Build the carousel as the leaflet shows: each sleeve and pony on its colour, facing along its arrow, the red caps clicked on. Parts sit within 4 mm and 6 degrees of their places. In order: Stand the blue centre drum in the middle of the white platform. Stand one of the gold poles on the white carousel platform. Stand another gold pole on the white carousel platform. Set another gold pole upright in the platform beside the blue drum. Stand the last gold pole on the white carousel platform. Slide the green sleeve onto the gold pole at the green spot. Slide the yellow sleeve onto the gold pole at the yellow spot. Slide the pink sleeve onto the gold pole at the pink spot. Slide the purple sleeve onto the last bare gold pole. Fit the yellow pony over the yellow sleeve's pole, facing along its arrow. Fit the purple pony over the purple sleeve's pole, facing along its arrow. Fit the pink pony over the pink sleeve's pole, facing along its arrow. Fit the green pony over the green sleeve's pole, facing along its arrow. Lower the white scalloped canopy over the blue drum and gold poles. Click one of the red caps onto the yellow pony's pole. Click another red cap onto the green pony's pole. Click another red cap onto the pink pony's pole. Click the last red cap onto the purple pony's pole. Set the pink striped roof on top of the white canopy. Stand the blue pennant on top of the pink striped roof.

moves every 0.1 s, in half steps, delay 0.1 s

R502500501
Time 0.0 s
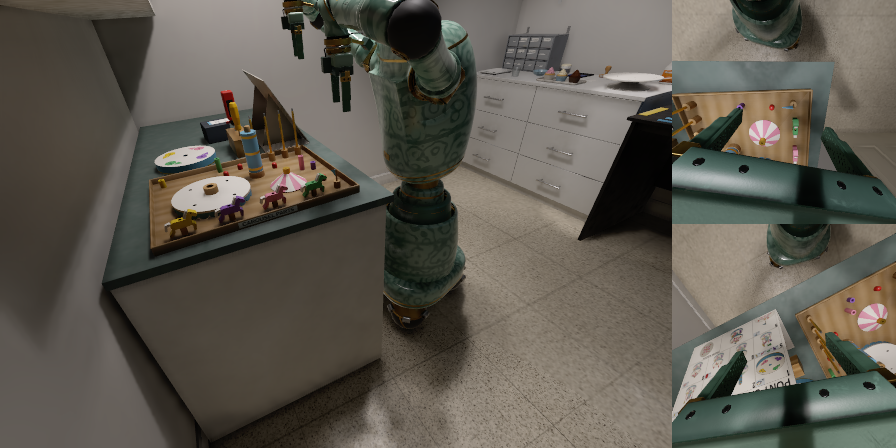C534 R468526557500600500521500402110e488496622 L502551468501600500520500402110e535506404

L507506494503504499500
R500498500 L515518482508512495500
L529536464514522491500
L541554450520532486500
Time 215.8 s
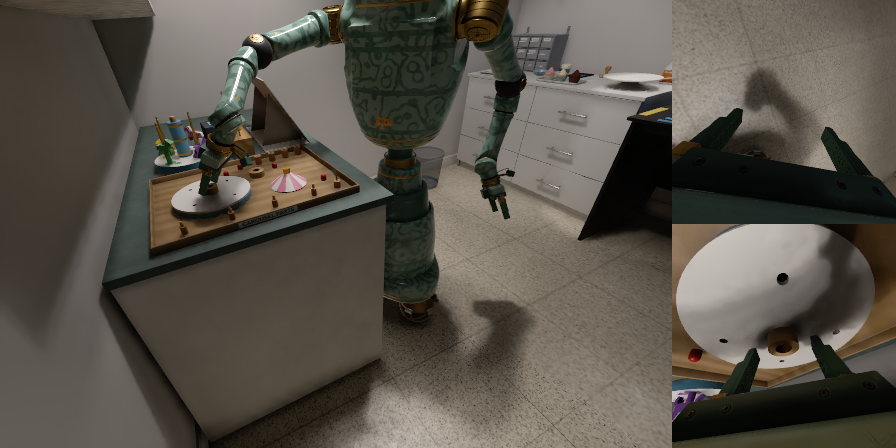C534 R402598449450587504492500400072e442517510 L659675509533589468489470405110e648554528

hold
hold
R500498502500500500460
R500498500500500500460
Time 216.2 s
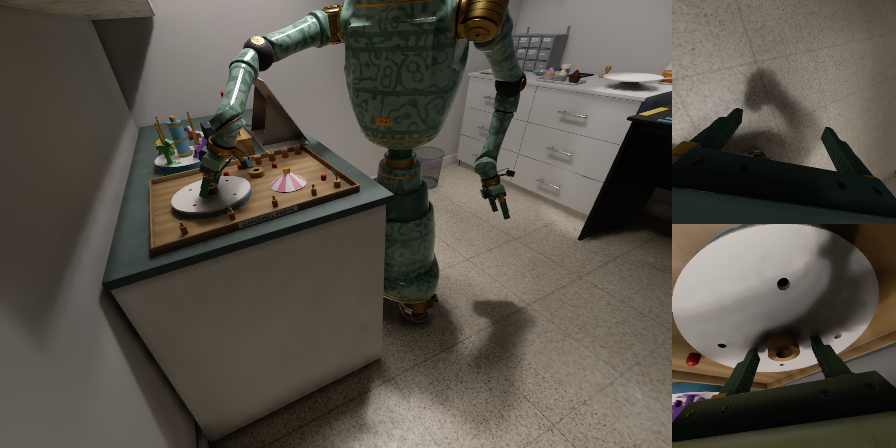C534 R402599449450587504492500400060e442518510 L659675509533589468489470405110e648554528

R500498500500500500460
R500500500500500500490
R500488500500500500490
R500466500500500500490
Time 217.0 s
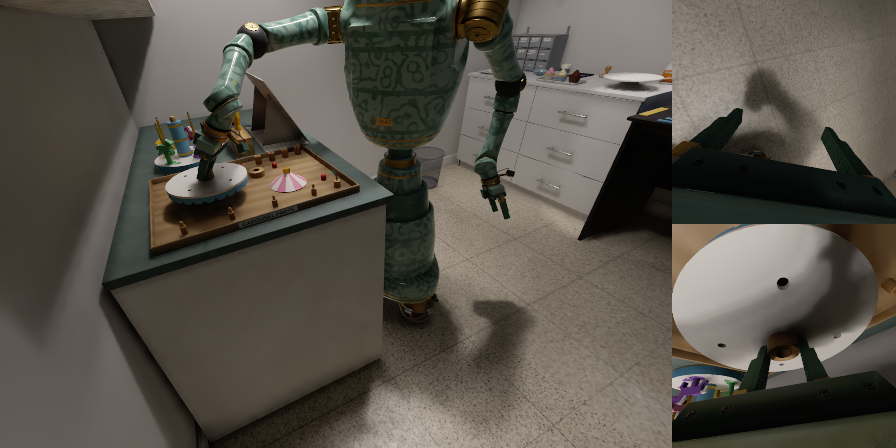C534 R402584449450587504492500400039e439510512 L659675509533589468489470405110e648554528

R490382517500502500500
R478388534
R463406556
R452430577500502498500
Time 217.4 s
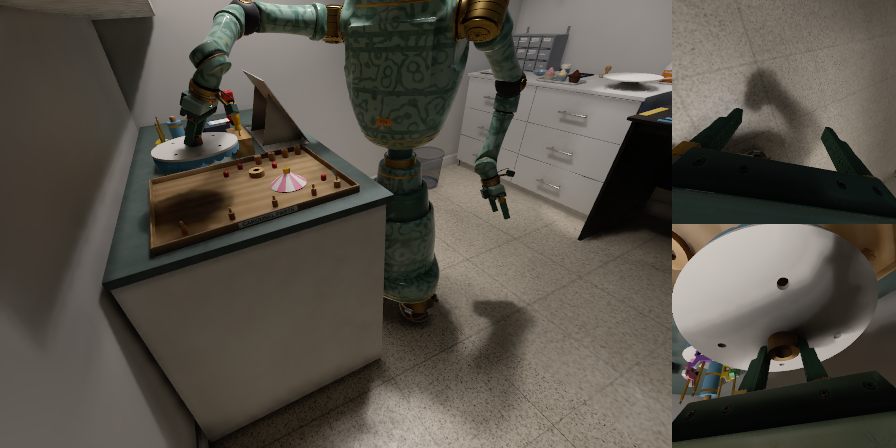C534 R398559455450586504491499400039e433491523 L659675509533589468489470405110e648554528

R443454592
R435476601502504500500
R433490605
R435496603500502500500
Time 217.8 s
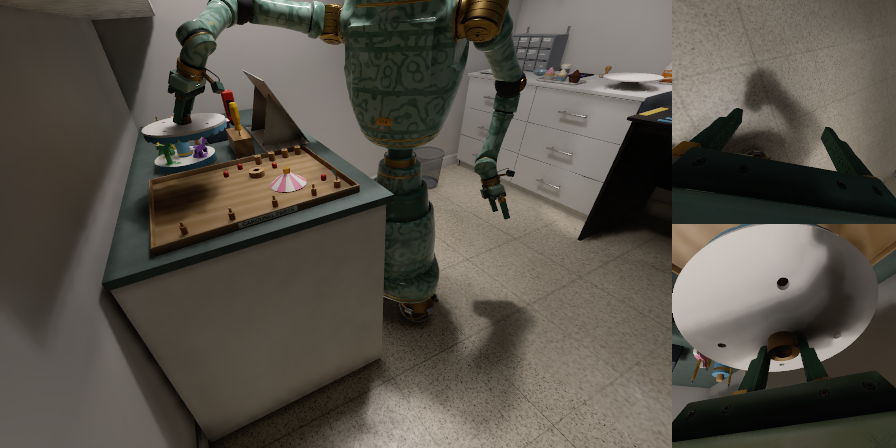C534 R387553472450587505490500401039e428487537 L659675509533589468489470405110e648554528

R435498605500502500500
R435500603
R435500603500502500500
R435498601500502500500e496522582
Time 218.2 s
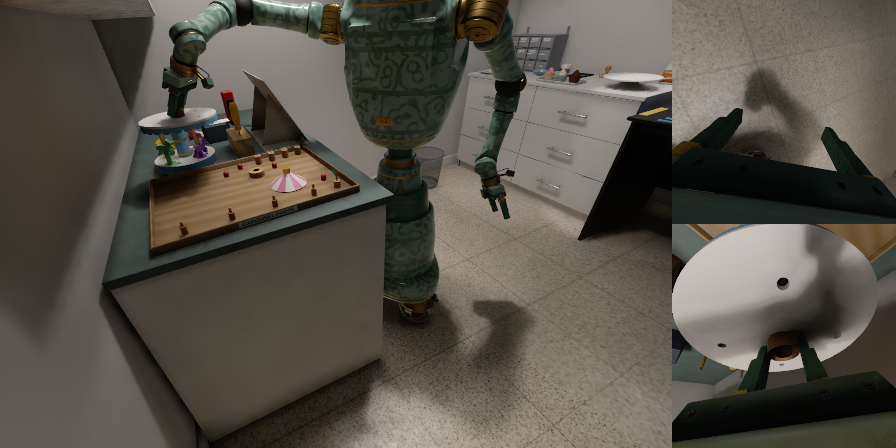C534 R373553493450587505489499401039e424488555 L659675509533589468489470405110e648554528

R435498605e499530578
R435498603
R435500601500502500500
R438498597
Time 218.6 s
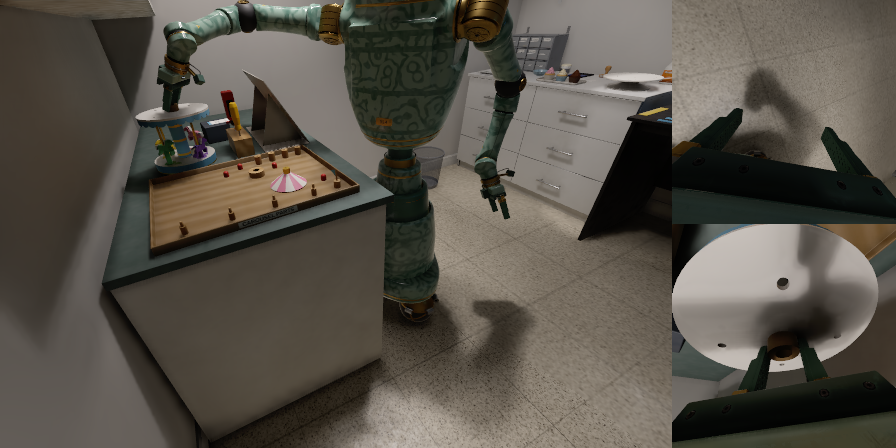C534 R359552515451587505489499401039e424493572 L659675509533589468489470405110e648554528

R448498584500502502500
R460498564
R475498537
R490498515
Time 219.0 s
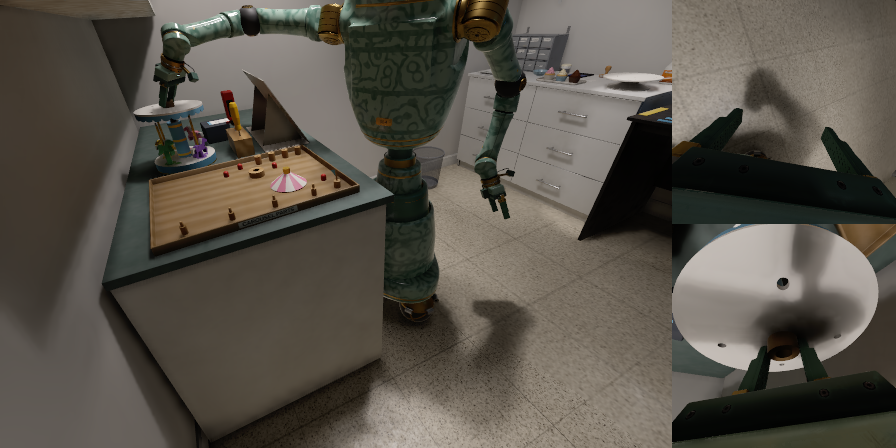C534 R348553531450587505488499401039e425496580 L659675509533589468489470405110e648554528

hold
R502498500
hold
R500502500
R500512500502500500500
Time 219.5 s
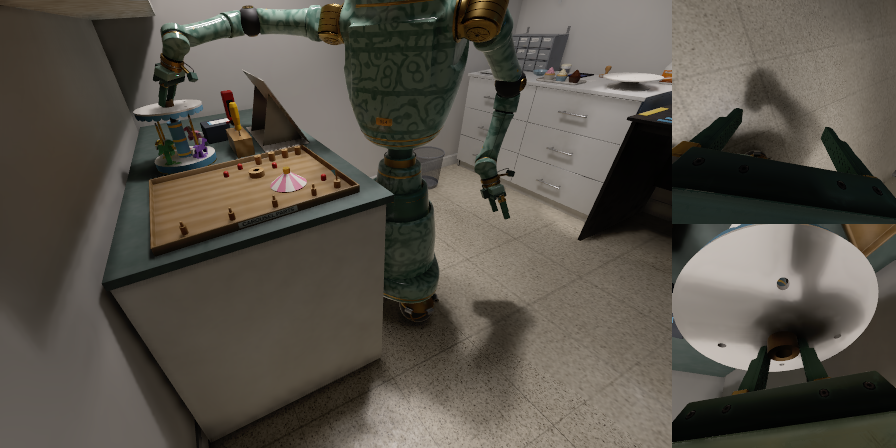C534 R348552532450586505487499401039e425497581 L659675509533589468489470405110e648554528

R500520498
R500522498502500500500
R500518500
R500514500502500500500
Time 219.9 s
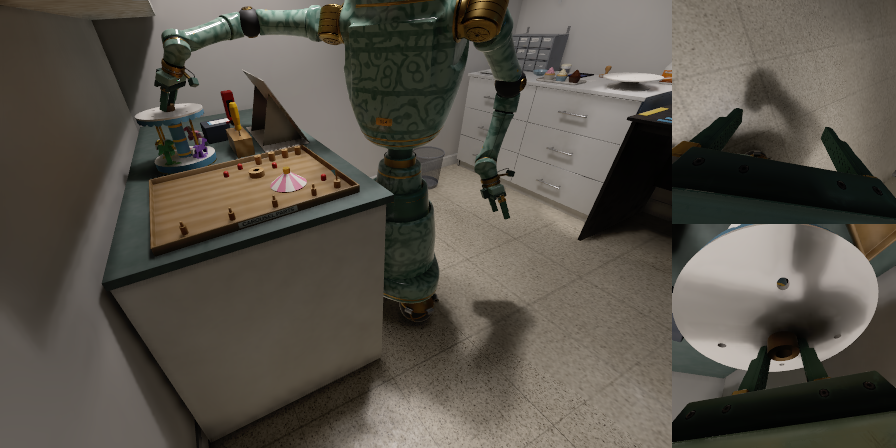C534 R348557531450586507487500401039e425497580 L659675509533589468489470405110e648554528

R502512500
R502512500
R502512500
R500512500
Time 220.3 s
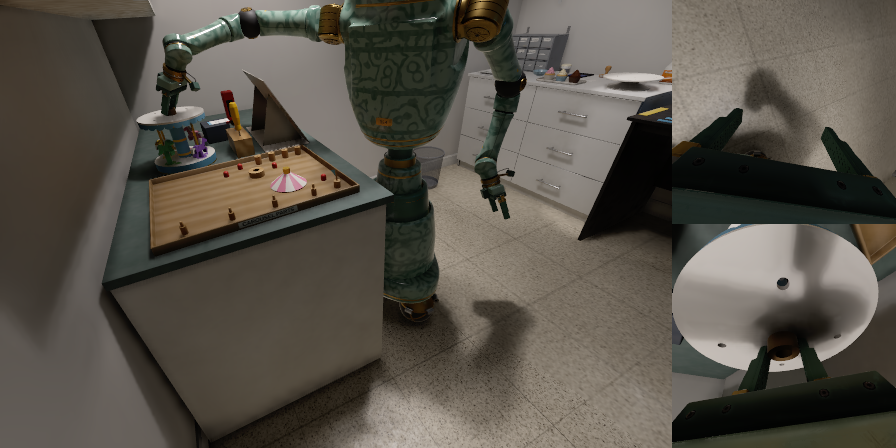C534 R348560532450586507487501401039e425498579 L659675509533589468489470405110e648554528

R500508500
hold
hold
hold
R500506500
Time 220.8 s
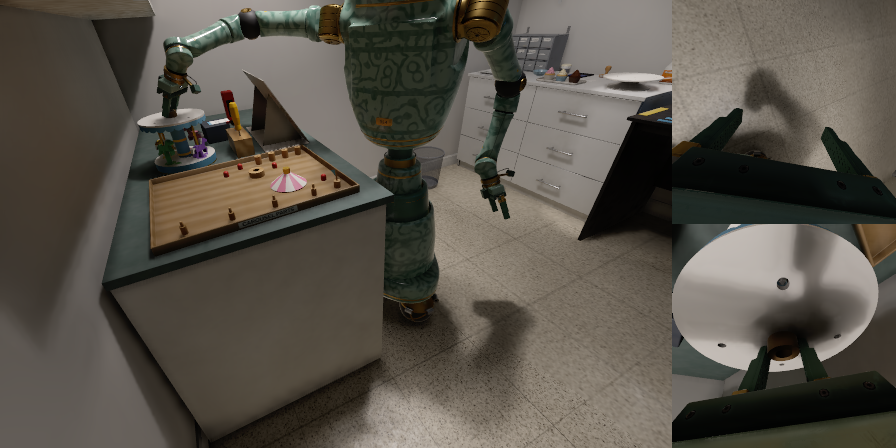C534 R348561532450586507487501401039e425499579 L659675509533589468489470405110e648554528

R500512500
R502514500
R502510500
hold
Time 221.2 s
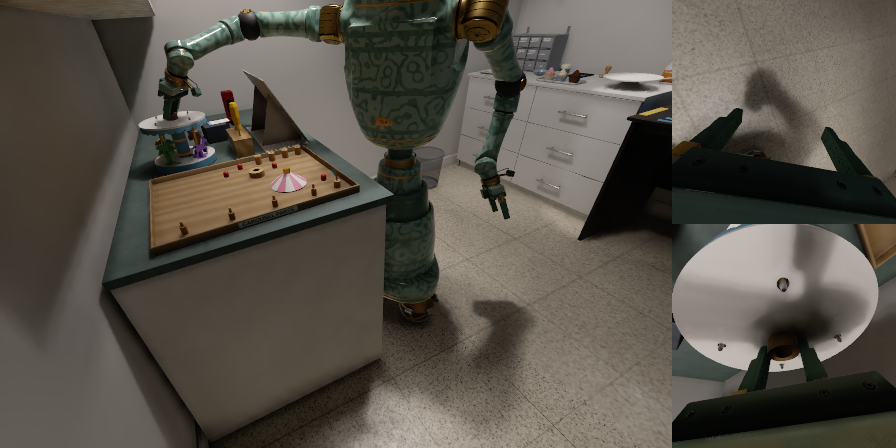C534 R348564531450586507487501401039e424499578 L659675509533589468489470405110e648554528

hold
R500500500500500500517
R500494500
R500478500
R500460500
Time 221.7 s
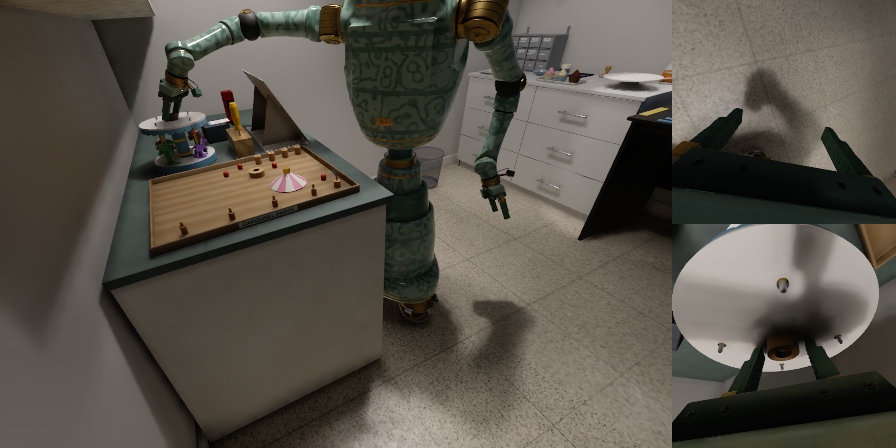C534 R348564531450586507487501401056e424499578 L659675509533589468489470405110e648554528

R502446498500502500500
R506442497500508498500
R526454489499528492500
R549470480496548485500
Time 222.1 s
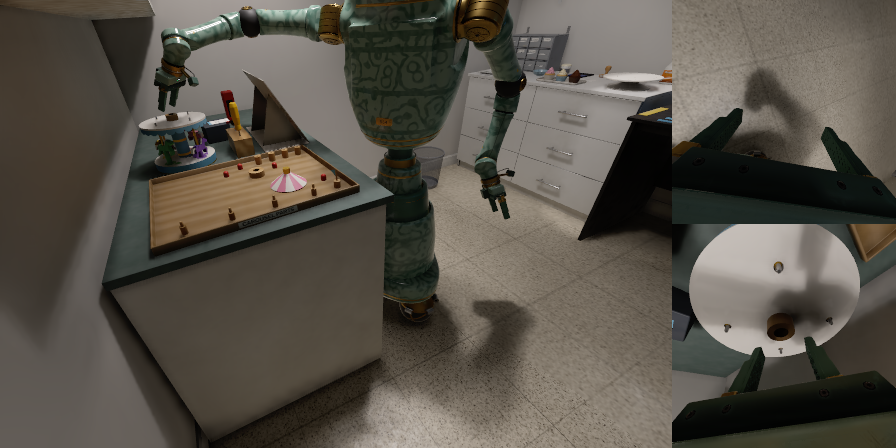C534 R348554531450586508485501401056e425497579 L659675509533589468489470405110e648554528

R559488475494560483500
R561500475492566481500
R557508477490568483500
R555512476486568482500
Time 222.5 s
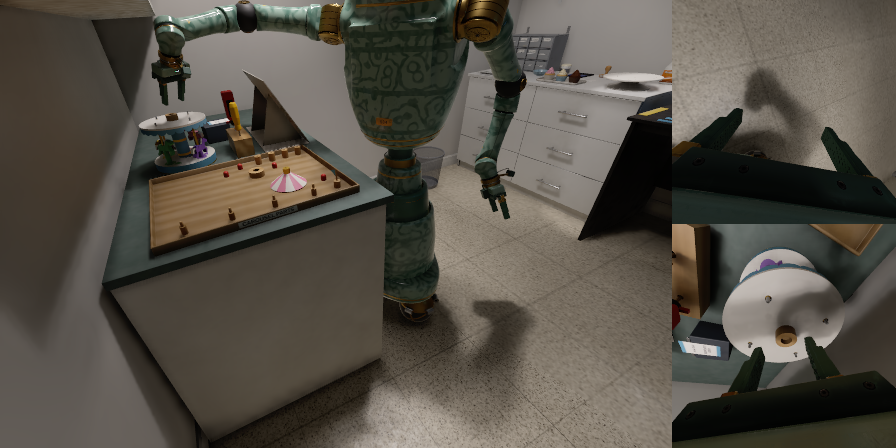C534 R359551527466592520449500414056e424493572 L659675509533589468489470405110e648554528

R549514478486566486500
R547514477483566488500
R545512477483566490500e499502494
R541512477481566492500
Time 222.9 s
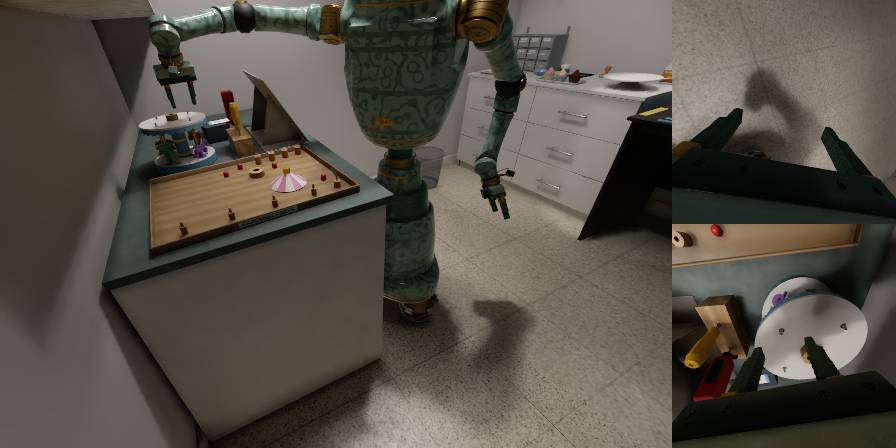C534 R370553522487597522414500448056e423493566 L659675509533589468489470405110e648554528

R539512477480566496500
R537512478478566497500
R535512478478566499500
R533510478478566501500
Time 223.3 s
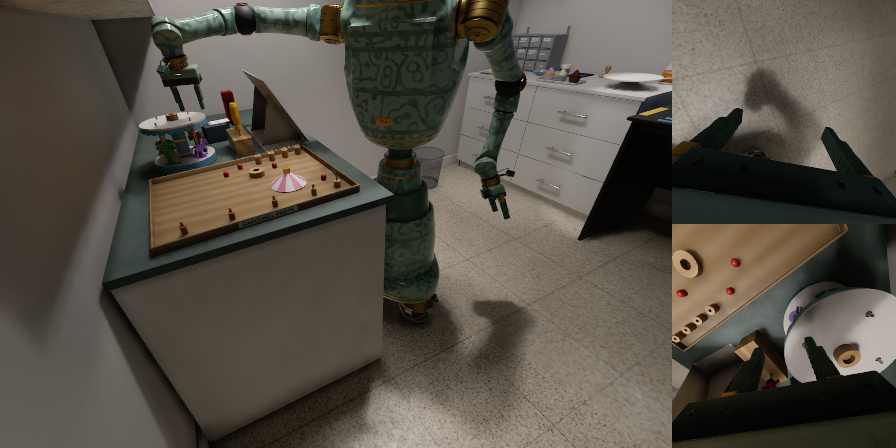C534 R378556517499599511400500493056e423495569 L659675509533589468489470405110e648554528

R531510478479566504500
R531510478481566506500
R529510479481566510500
R526510481482566512500
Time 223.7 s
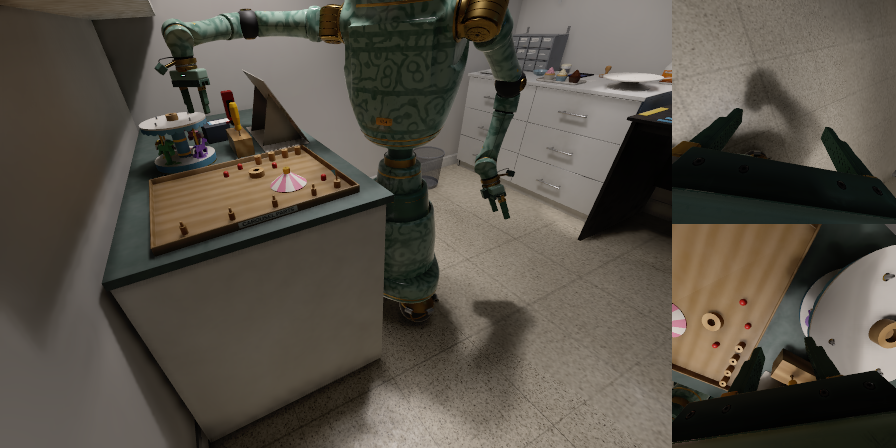C534 R385559512497600495411500545056e424500578 L659675509533589468489470405110e648554528

R526510481484568512500
R526512481486568514500
R524512483486566518500
R524512485488566519500
